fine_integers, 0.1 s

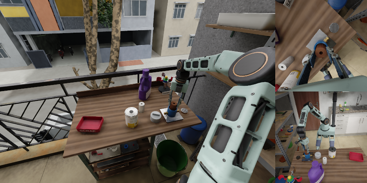R 545 -160 124, 0 1 -100, -43 -90 -1, 43. Base. Camera 8 129 642, 80 -5 -60, -6 -100 0
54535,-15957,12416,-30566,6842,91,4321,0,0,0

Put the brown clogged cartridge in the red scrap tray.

54478,-15941,12944,-30565,6841,22,3419,-7,-7,0
